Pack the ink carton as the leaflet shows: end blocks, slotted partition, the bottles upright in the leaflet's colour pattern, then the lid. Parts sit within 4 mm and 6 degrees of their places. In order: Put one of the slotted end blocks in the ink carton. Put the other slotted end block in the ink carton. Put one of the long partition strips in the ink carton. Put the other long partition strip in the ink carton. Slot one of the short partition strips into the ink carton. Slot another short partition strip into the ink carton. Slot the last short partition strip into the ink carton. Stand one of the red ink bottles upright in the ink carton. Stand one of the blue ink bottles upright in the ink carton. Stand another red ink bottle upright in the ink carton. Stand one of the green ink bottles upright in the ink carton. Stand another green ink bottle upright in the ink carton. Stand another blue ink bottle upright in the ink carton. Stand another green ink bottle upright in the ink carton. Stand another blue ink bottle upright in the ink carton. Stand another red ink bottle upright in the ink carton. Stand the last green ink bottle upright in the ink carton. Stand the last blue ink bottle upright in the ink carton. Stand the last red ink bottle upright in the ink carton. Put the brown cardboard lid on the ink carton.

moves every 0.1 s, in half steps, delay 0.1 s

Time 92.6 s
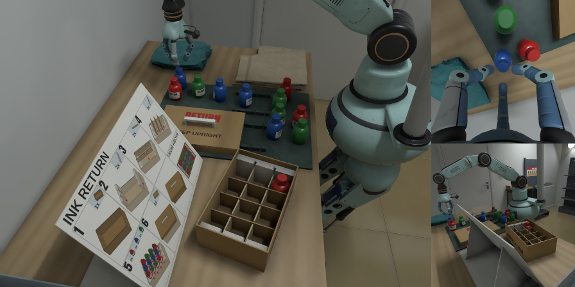C544 R462648521500600499410499456037t500473647i523513647m477513646e540556494

hold
R500502500
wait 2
R500520500501500502500
R500538500t500505500i495497500m505498500
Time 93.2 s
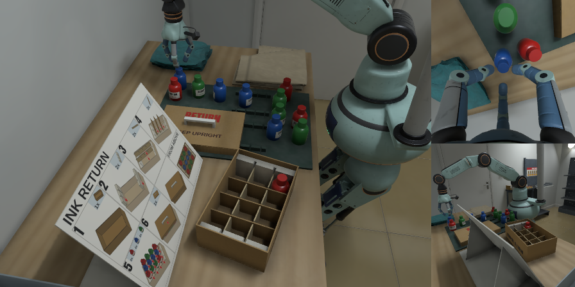C544 R462649521499600499410499456037t500473647i523513647m477513646e540557494

R499542498m508495500
R499530498t500505500m504498500
R500518500t500505500i495497500m504498500
Rt500505500m503499500
